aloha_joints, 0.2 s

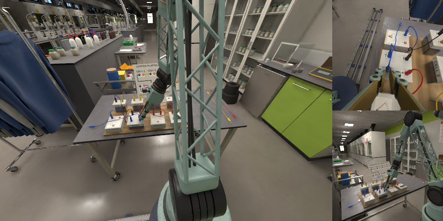R joints 44 21 136 58 38 -140, 518 -225 119, 37 36 -86, 70 -71 0, 12. Torso joints 25. Base. Camera 31 141 646, 46 -62 -63, -80 -60 0
[0.762, 0.368, 2.367, 1.009, 0.656, -2.437, 0.07, 0.025, 0.000, 0.000, 0.000]

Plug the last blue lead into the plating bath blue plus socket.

[0.758, 0.383, 2.372, 1.028, 0.639, -2.458, 0.00, 0.025, 0.000, 0.000, 0.000]
